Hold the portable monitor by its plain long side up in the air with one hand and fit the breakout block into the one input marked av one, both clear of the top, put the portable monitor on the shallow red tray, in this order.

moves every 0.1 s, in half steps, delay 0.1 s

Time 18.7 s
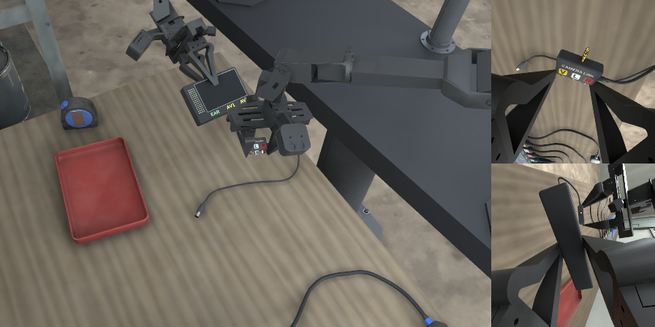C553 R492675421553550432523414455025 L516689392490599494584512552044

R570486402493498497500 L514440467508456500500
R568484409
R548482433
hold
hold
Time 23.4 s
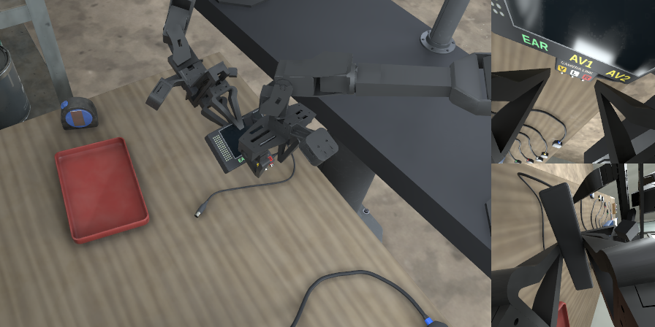C553 R502678399558546433520412457025 L520687386497600496568505573058

R492468491 L544408477502502512500
R470466494 L564410475502500512500
R442456493495504503500 L579414478
R405428492493510507500 L593418477500498512500
R376408492492518512500 L600424478
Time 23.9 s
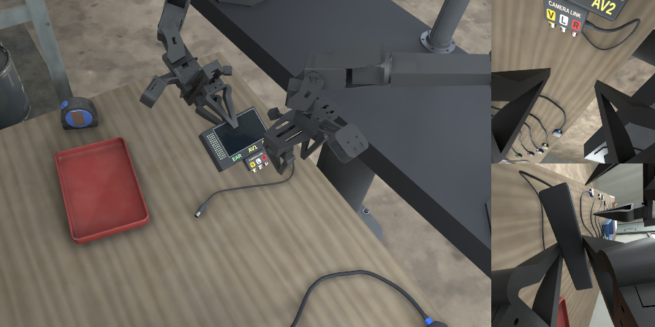C553 R496676399557547432520413456025 L533678382496600496569506572058

R360430493498524513500 L576434483
R354460494502526512500 L545448489
R356480496504528511500
R359498497506528511500
R360516495506530511500
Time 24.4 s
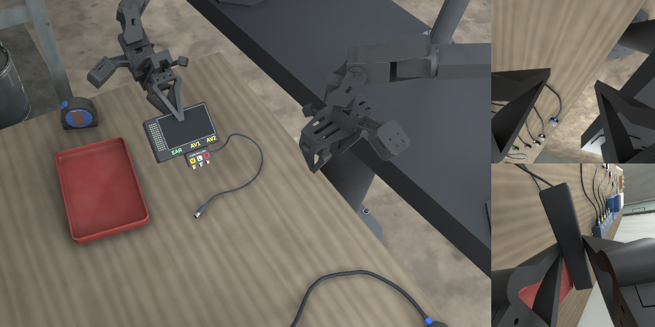C553 R470674399542555428518417447025 L542674380496600495568506573058

R364524494506530511500
R380524491502522510500
R403518493500512508500
R435504492
R464490493
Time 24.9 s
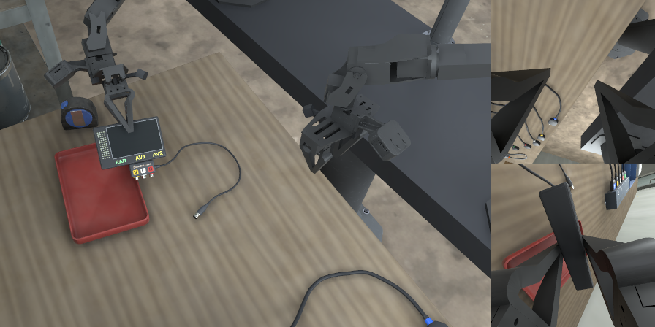C553 R451682399530560426514421441025 L543674380496600495568506573058

hold
hold
hold
R464478474494500499500
R437486458493502497500
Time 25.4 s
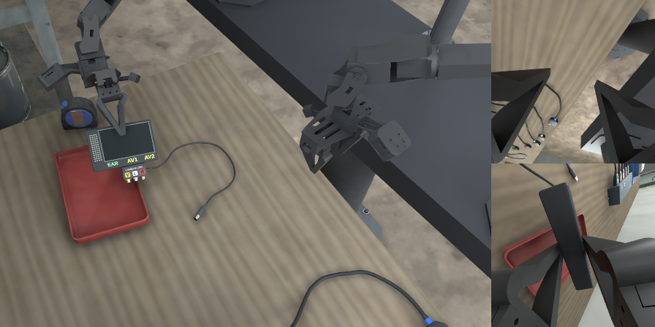C553 R447684398530560426515421441025 L543674380496600495568506573058

R424498446494506499500
R430506445493508505500
R454508452491508508500
R474506462
R488500472
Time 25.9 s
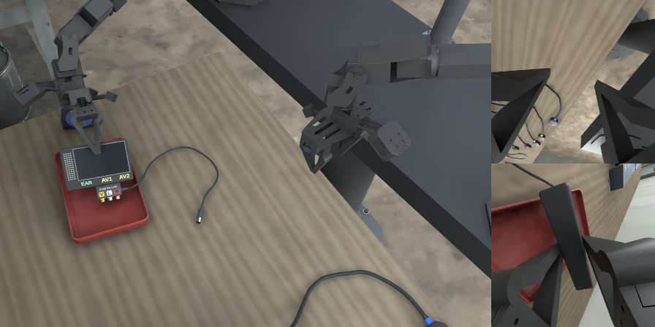C553 R437690390527560424512420441025 L543674380496600495568506573058

R497490476491502504510
hold
hold
R500472488
R500472490495500503511
